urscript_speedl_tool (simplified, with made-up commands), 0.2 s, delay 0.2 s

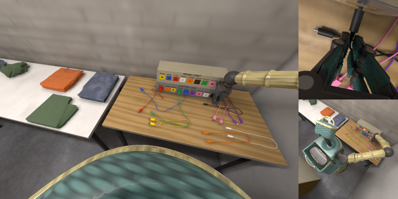R 508 639 535, 1 100 5, 97 0 -23, 8. Base. Camera 702, 0 76 65, 100 0 0

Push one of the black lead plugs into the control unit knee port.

speedl(in_tool([0.017, 0.001, -0.003, 0.00, 0.00, 0.00]), a=5)
rq_move(234)
set_base([0.000, 0.000, 0.00])
